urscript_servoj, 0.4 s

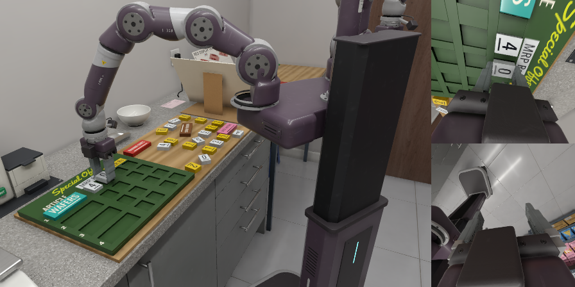R joints 82 -9 17 128 0 45 -82, 96 -430 1223, 0 0 -100, 0 -100 0, 94. L joints 56 56 17 78 1 30 65, 318 566 964, 0 -1 -100, 86 52 0, 45. Torso joints 883. Base. Camera -610 729 1493, 76 -47 -44, -53 -85 -2
servoj([1.4299, -0.1609, 0.2970, 2.2283, 0.0057, 0.7769, -1.4291]) # right
rq_move(0) # right
servoj([0.9742, 0.9848, 0.2883, 1.3559, 0.0129, 0.5194, 1.1276]) # left
rq_move(133) # left
set_torso([0.883])
set_base([0.000, 0.000, 0.0000])

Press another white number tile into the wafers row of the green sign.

servoj([1.4289, -0.1621, 0.2970, 2.2293, 0.0053, 0.7768, -1.4278]) # right
servoj([0.9742, 1.0150, 0.2926, 1.3363, 0.0136, 0.5020, 1.1270]) # left
rq_move(160) # left
